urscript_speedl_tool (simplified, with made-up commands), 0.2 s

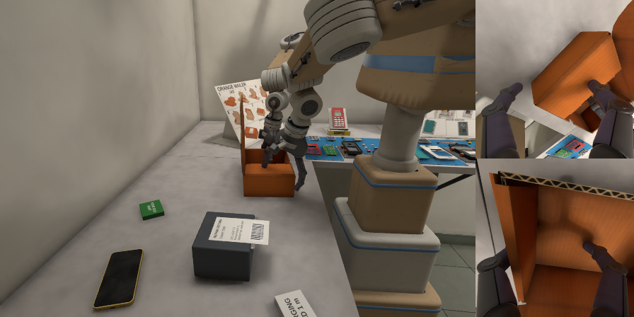R 91 392 890, -16 99 2, 7 3 -100, 88, tips 0 -52 146, 0 52 146. L 121 339 699, -16 95 27, -71 -30 64, 103, tips 0 60 146, 0 -59 147. Base. Camera 412, 0 38 93, 100 1 0

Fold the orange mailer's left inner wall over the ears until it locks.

right: speedl(in_tool([0.000, 0.000, 0.000, 0.00, 0.00, 0.00]), a=5)
right: rq_move(108)
right: set_thumb([0.000, 0.000, 0.000])
right: set_index([0.000, -0.005, 0.001])
left: speedl(in_tool([0.000, 0.005, 0.000, 0.01, 0.02, 0.02]), a=5)
left: rq_move(44)
left: set_thumb([0.000, 0.000, 0.000])
left: set_index([0.000, 0.000, 0.000])
set_base([0.000, 0.000, 0.00])
